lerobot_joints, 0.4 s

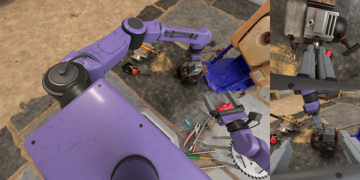R joints 112 62 29 126 107 -34 -18, 478 -114 305, 60 77 -20, 80 -59 11, 94. L joints 81 16 82 54 -67 -75 -170, 652 85 194, 14 -16 -98, -75 -66 0, 9. Torso joints 116. Camera 91 39 807, 28 26 -92, 69 -73 0
{"right_j1.pos": 112.2, "right_j2.pos": 61.6, "right_j3.pos": 29.5, "right_j4.pos": 126.0, "right_j5.pos": 107.2, "right_j6.pos": -33.8, "right_j7.pos": -18.1, "right_grip.pos": 100, "left_j1.pos": 80.6, "left_j2.pos": 16.0, "left_j3.pos": 81.6, "left_j4.pos": 53.8, "left_j5.pos": -67.3, "left_j6.pos": -75.2, "left_j7.pos": -169.9, "left_grip.pos": 10, "t1.pos": 115.6}

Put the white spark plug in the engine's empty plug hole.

{"right_j1.pos": 112.2, "right_j2.pos": 61.6, "right_j3.pos": 29.5, "right_j4.pos": 126.0, "right_j5.pos": 107.2, "right_j6.pos": -33.8, "right_j7.pos": -18.0, "right_grip.pos": 100, "left_j1.pos": 80.2, "left_j2.pos": 15.0, "left_j3.pos": 81.7, "left_j4.pos": 52.3, "left_j5.pos": -67.6, "left_j6.pos": -74.4, "left_j7.pos": -170.5, "left_grip.pos": 0, "t1.pos": 115.4}
